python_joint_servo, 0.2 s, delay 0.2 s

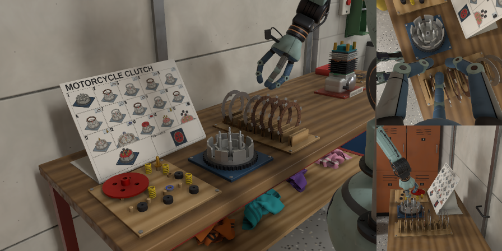R joints 38 21 110 43 62 -16, 417 -152 1054, 24 51 -82, 69 -69 -22, 26, tips 0 -21 147, 18 10 147, -18 11 147. Torso joints 306. Base. Camera -214 694 1334, 72 -59 -37, -65 -75 -6
arm.servo_j([0.663, 0.359, 1.914, 0.748, 1.086, -0.280])
arm.gripper.move(0.026)
arm.move_thumb(0.000, -0.021, 0.147)
arm.move_index(0.018, 0.010, 0.147)
arm.move_middle(-0.018, 0.011, 0.147)
torso.move(0.306)
base.move(0.000, 0.000, 0.000)

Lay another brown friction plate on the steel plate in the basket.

arm.servo_j([0.725, 0.476, 1.722, 0.490, 1.175, -0.745])
arm.move_thumb(0.000, -0.021, 0.146)
arm.move_index(0.018, 0.011, 0.147)
arm.move_middle(-0.018, 0.011, 0.146)
